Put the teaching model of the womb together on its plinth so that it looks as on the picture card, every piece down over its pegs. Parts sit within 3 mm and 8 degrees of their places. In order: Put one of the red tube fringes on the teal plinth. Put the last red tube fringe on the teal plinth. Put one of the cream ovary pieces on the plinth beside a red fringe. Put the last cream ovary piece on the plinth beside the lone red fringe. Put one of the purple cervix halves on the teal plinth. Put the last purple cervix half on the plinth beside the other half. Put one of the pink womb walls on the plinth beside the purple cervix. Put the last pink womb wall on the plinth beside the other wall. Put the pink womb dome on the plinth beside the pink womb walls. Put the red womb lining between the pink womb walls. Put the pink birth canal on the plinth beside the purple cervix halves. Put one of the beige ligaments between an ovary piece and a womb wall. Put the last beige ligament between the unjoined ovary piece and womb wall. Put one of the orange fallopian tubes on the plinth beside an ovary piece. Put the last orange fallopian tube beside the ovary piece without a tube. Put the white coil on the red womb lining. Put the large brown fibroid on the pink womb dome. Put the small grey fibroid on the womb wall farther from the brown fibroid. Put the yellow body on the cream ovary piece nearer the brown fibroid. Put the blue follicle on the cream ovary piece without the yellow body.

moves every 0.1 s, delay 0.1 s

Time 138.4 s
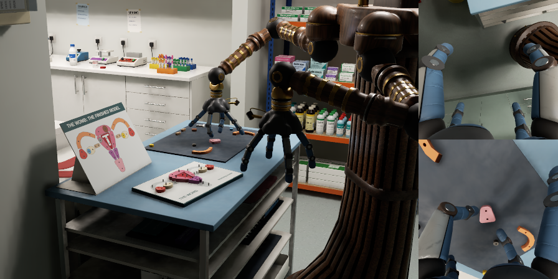C517 R509678873500600500452500412065t500457679i646500658m500542679r354500658e586553919 L555635631500600500484500599196t500610679i610500679m500390679r390500679e647588585

hold
R501499499
R501499498
hold
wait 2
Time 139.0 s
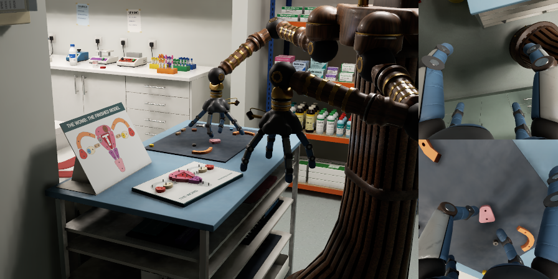C517 R508678873500600500452500412065t500457679i646500658m500542679r354500658e586553919 L555635631500600500484500599196t500610679i610500679m500390679r390500679e647588585

R501505500
R501511501500499500500
R500517501
R500519501500499500500e492512498
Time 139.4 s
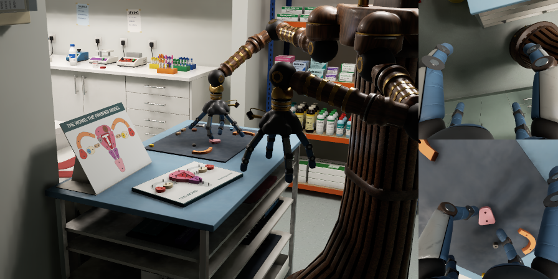C517 R508682873500600500453500412065t500457679i646500658m500542679r354500658e585557919 L555635631500600500484500599196t500610679i610500679m500390679r390500679e647588585

R501516500
R501509500
R502504500
hold
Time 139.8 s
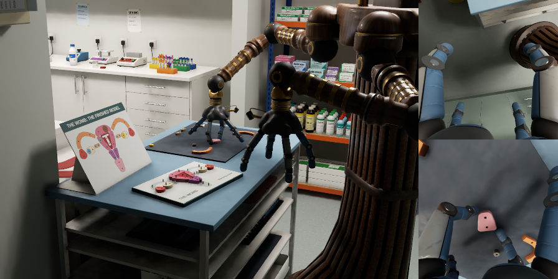C517 R508687873500600500454500411065t500457679i646500658m500542679r354500658e583560919 L555635631500600500484500599196t500610679i610500679m500390679r390500679e647588585

hold
Rt500502500m501497500
Rt500505500m501495500
hold
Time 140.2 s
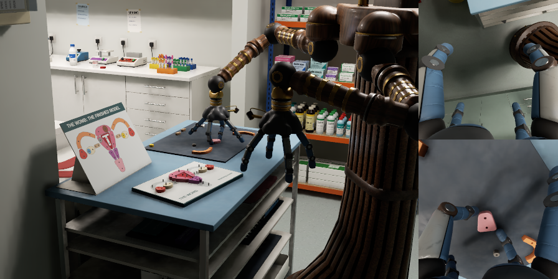C517 R508687873500600500453500412062t500460679i646500658m500541679r354500658e583560919 L555635631500600500484500599196t500610679i610500679m500390679r390500679e647588585

Rt500502500m500498500
Rt500503499i497500503m500495498r502500501
Ri493500506m500495498r504500503
Ri492500506r505500504
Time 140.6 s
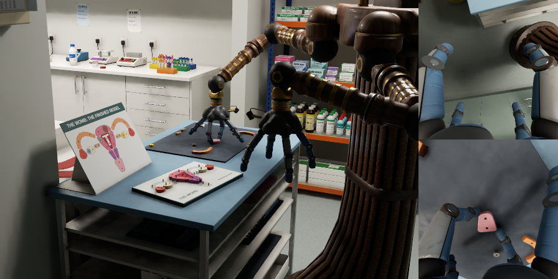C517 R508687873500600500453500412055t500463678i643500660m500537678r357500660e583560919 L555635631500600500484500599196t500610679i610500679m500390679r390500679e647588585

Rr507500506
Ri494500504r507500505
Rr507500505
Ri496500503
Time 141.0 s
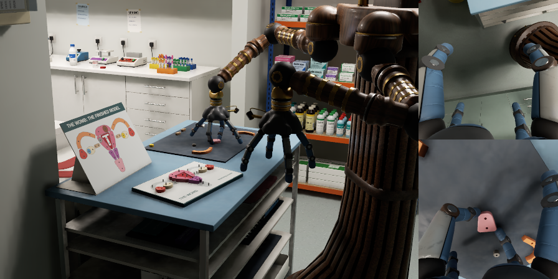C517 R508687873500600500453500412055t500463678i635500666m500537678r365500666e583560919 L555635631500600500484500599196t500610679i610500679m500390679r390500679e647588585

hold
hold
R501492500t500503499i498500502m500495499r502500502
R500484499i496500503r504500503
R500477492500502500500t500504499i495500503r505500503
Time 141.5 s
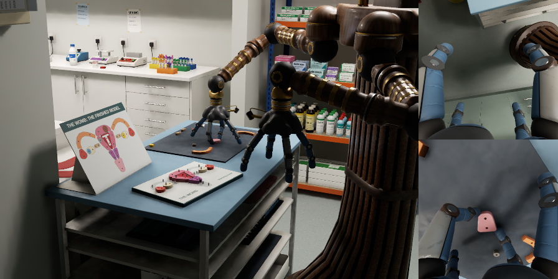C517 R508685873500600500453500412055t500463678i632500668m500537678r367500668e584558919 L555635631500600500484500599196t500610679i610500679m500390679r390500679e647588585

R500475482500504500500r503500502
R499480464500507500500i497500502m500495498r503500502e481489491
R497486448500510500500i498500501m500494498r503500502e471494487
R496492439500511500500e462502482
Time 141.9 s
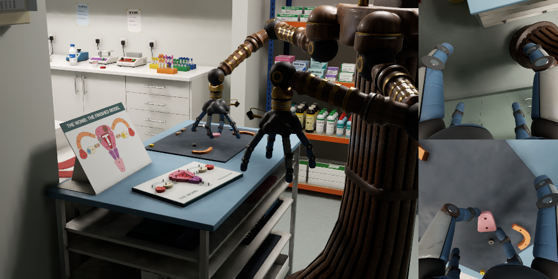C517 R508676861500600500446500416054t500463679i627500671m500537678r372500671e577553915 L556635631500600500484500599196t500610679i610500679m500390679r390500679e647588585

R496497437500512500500e461508481
R496498438500512500500e458511477
R497499438499512500500e459513475
R497499438499512500500e459514472
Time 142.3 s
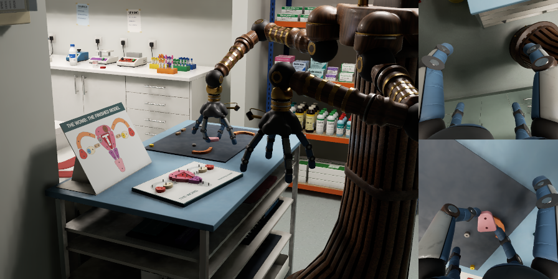C517 R505675834500600500431500427054t500463679i626500672m500537678r374500672e559557906 L555635631500600500484500599196t500610679i610500679m500390679r390500679e647587585

R497500437500512500500e457515467
R497499437500512500500e458514464
R497499438499512500500e460516460
R496499439499512500500e462515458
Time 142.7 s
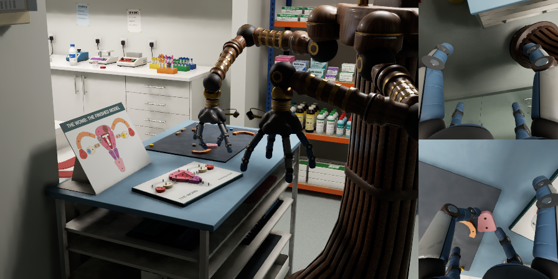C517 R503675806500600500419501442054t500463679i626500672m500536678r374500672e541563890 L555636631500600500484500599196t500610679i610500679m500390679r390500679e647588585

R497499438499513500500e464515455
R497499438499513501500e466516451
R497499438500512501500e468514448
R497499439500512501500e471512446
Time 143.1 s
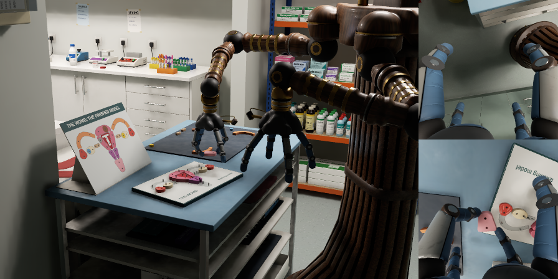C517 R501675778500600500409500459054t500463679i626500672m500536678r374500672e526569869 L555636631500600500484500599196t500610679i610500679m500390679r390500679e647588585

R496499439499512501500e476513448
R496500439499512500500e479514446
R497500439499512500500e482513444
R497501440499512501500e485511442
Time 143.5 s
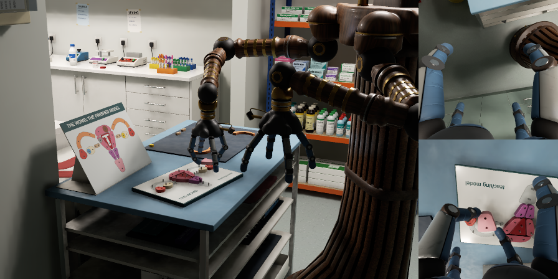C517 R499675750501600501403501478054t500463679i626500672m500536678r374500672e516574845 L555636631500600500484500599196t500610679i610500679m500390679r390500679e647588585

R497502443499511501500e489509445
R498505454499509501500
R498509468499506501500
R499512485499503501500
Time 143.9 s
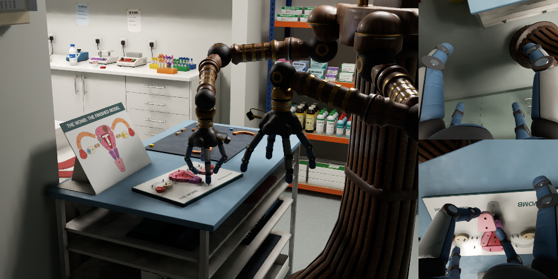C517 R498677727501600501400501494054t500463679i626500672m500536678r374500672e512578825 L555636630500600500484500599196t500610679i610500679m500390679r390500679e647588585

R500511497
R501507502
hold
hold
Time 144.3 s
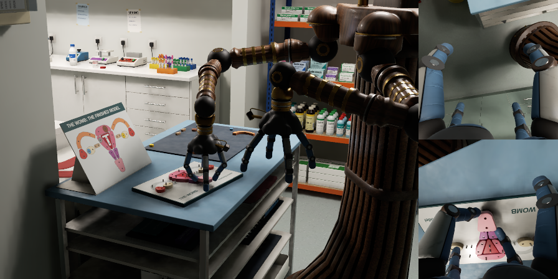C517 R497681724500600500400500495054t500463679i626500672m500536678r374500672e513581823 L555635631500600500484500599196t500610679i610500679m500390679r390500679e647588585

hold
hold
R500499502
R500499503
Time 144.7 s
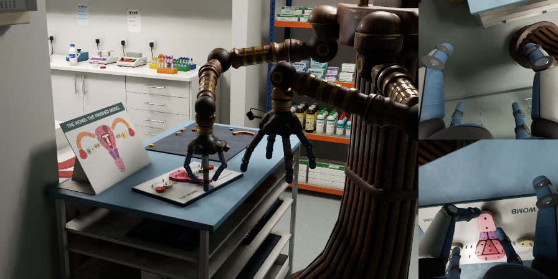C517 R497681724500600500400500495054t500463679i626500672m500536678r374500672e513581823 L556636631500600500484500599196t500610679i610500679m500390679r390500679e647588585

R501499503
hold
hold
hold
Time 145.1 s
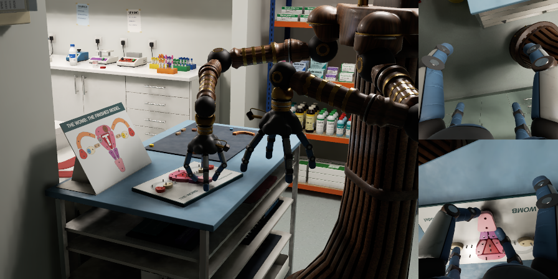C517 R497681725500600500400500495054t500463679i626500672m500536678r374500672e513581824 L555636631500600500484500599196t500610679i610500679m500390679r390500679e647588585

hold
R501500501
R501503501
R501507501
R501508501
R500507501
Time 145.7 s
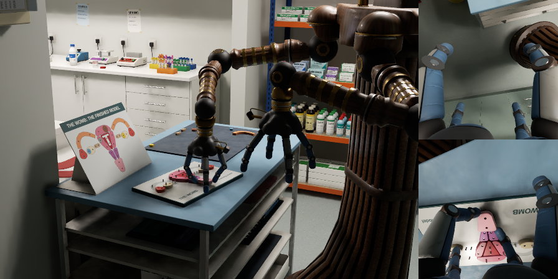C517 R497684725500600500400500495054t500463679i626500672m500536678r374500672e513583824 L556636631500600500484500599196t500610679i610500679m500390679r390500679e647588585

R500504501e500501496
hold
hold
hold
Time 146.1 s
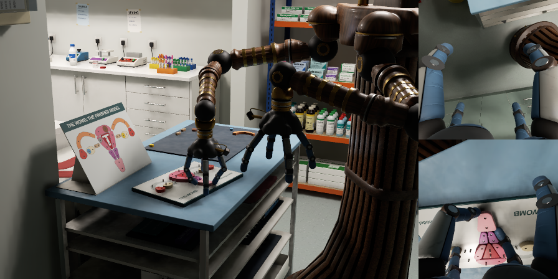C517 R497685725500600500400500495054t500463679i626500672m500536678r373500672e513583823 L556636631500600500484500599196t500610679i610500679m500390679r390500679e647588585

Rm500497499
Rt500501500m500499500
Rt500499500m500501500r500501500
Rt500499500m500501500r500501500
Rt500498500m500502500r500499500
Rt500498500m500503500r500499500
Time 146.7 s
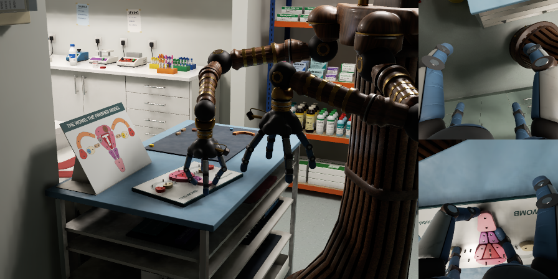C517 R497685725500600500400500495057t500461679i626500672m500538679r373500672e513583823 L555636631500600500484500599196t500610679i610500679m500390679r390500679e647588585

Rt500497500m500503500
hold
Rt500499500
Rr500501500
R501498502
R501493502
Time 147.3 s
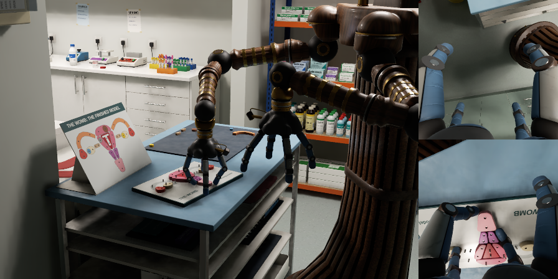C517 R497685725500600500400500495063t500458679i626500672m500540679r373500672e513583823 L555636631500600500484500599196t500610679i610500679m500390679r390500679e647588585

R501486501t500504500i520500486m500498500r481500486
R501479502t500509500m500492500
R500476507500501500500t500513500m500488500
R497479524500502500500t500513500m500488500e500484519
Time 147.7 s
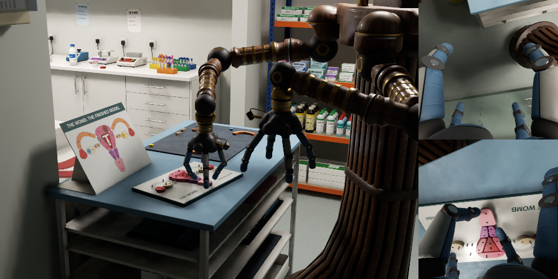C517 R497677726500600500400500496048t500467679i645500659m500534679r356500659e513579826 L555636631500600500484500599196t500610679i610500679m500390679r390500679e647588585

R494483541500503500500t500513500m500488500
R492488554500504500500t500504498m500495498
R491494560500504500500t500512494i498500502m500483492r502500502e511493549
R491498562500505499500t500502500i500500499m500496500r499500499e514493549
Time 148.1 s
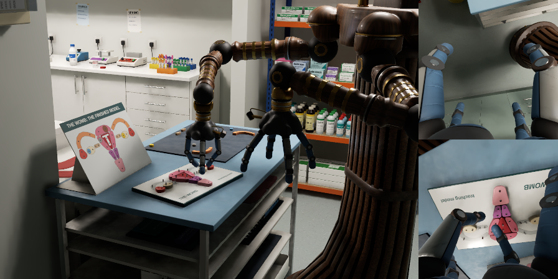C517 R494672747499600500400499501022t500479677i645500658m500521676r355500658e516573846 L555635631500600500484500599196t500610679i610500679m500390679r390500679e647588585

R491499561500505499500t500505498i499500501m500493497r501500500e517494549
R491500561500505499500t500511494i497500503m500484491r504500503e519496546
R491500561501504500500t500499501i503500497m500501501r498500498e521497544
R491499562501505500500t500502499i501500499m500496498r497500498e523497542
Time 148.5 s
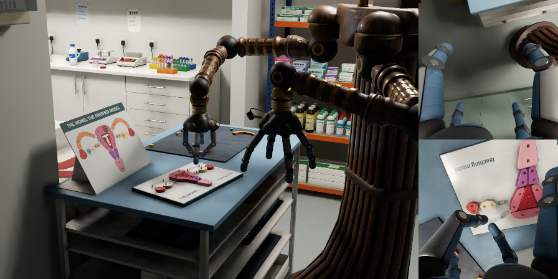C517 R489672774500600499400500508001t500488674i642500661m500509671r361500664e525571868 L556635631500600500484500599196t500610679i610500679m500390679r390500679e647588585

R491499562501505500500t500492505i504500496m500512507r493500494e524494540
R491500562500505500500t500499500i499500500m500501501r496500497e525494537
R491500561500505499500t500504498i494500505m500494497r503500502e527497536
R490499561501504500500t500497502i502500498m500505503r499500499e525496530
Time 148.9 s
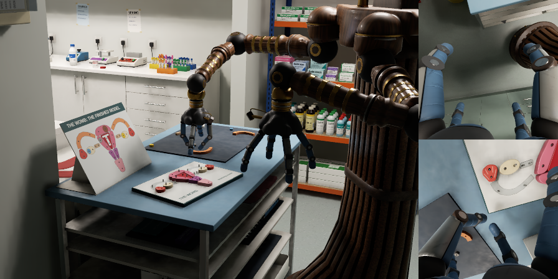C517 R485672801500600499401500516009t500485675i642500660m500513675r358500661e538568886 L555635631500600500484500599196t500610679i610500679m500390679r390500679e647588585

R491500561501504500500i504500497r495500496e526496529
R491500561500505500500r497500497e526496527
R491499561500505500500r497500497e526499524
R491498561501505500500e523498520
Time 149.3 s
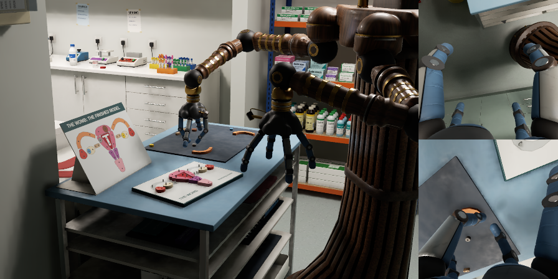C517 R481672829500600499403500522021t500480679i646500657m500520679r356500660e550567899 L555635631500600500484500599196t500610679i610500679m500390679r390500679e647588585

R492500561501505500500e522498518
R491500561500505500500e521500516
R491499561500505500500e518501513
R491499560501505500500e516503511
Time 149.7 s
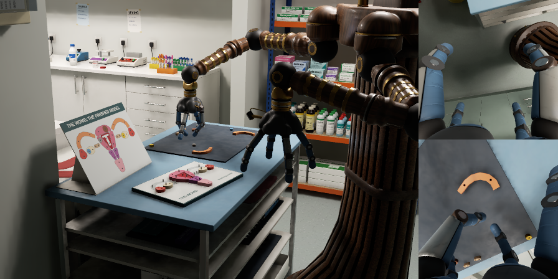C517 R477672856501600499404501530021t500480679i646500657m500520679r355500658e561566907 L555635631500600500484500599196t500610679i610500679m500390679r390500679e647588585

R491500560501504501500e513502509
R491500561501504501500e511503507
R491498561501505500500e509503505
R491499560500505500500e505507503
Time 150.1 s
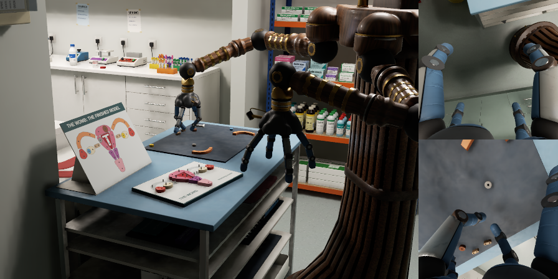C517 R472672883501600499407501536021t500480679i646500657m500520679r355500658e567567911 L555635631500600500484500599196t500610679i610500679m500390679r390500679e647588585

R491500560501505501500e504508502
R492501560501505501500e500508500
R491499559501505501500e494508497
R492504556501504500500e492513494
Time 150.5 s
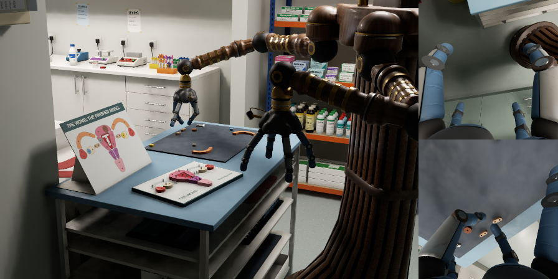C517 R468672910500600499410501543021t500480679i646500657m500520679r355500658e568571911 L555635631500600500484500599196t500610679i610500679m500390679r390500679e647588585

R493507549501504500500e489514492
R495510533e488511491
R497510517502501501500
R499505505
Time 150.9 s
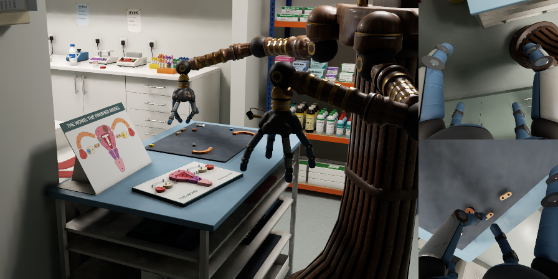C517 R466677926500600499411501546021t500480679i646500657m500520679r355500658e564576909 L555635631500600500484500599196t500610679i610500679m500390679r390500679e647587585

R501502500
hold
R501498499
hold
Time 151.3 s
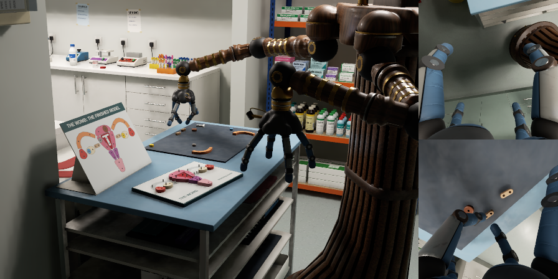C517 R466677926500600500411500546021t500480679i646500657m500520679r355500658e564576909 L555635631500600500484500599196t500610679i610500679m500390679r390500679e647587585

hold
R501499498
R501498497
hold
hold
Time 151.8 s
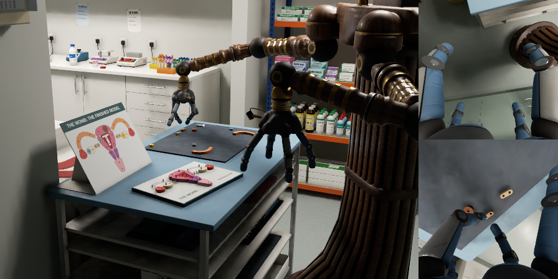C517 R466677926500600500411500546021t500480679i646500657m500520679r355500658e565576909 L555635631500600500484500599196t500610679i610500679m500390679r390500679e647587585

R501499499
hold
R501501499
R501506500500499500500
R501512501500498500500
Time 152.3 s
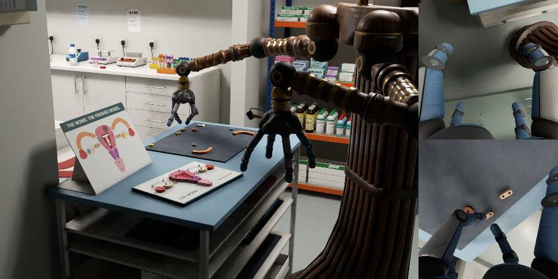C517 R466679926500600500411500546021t500480679i646500657m500520679r355500658e564577908 L555635631500600500484500599196t500610679i610500679m500390679r390500679e647587585

R500518502
R500519501
R501514500
R502507499
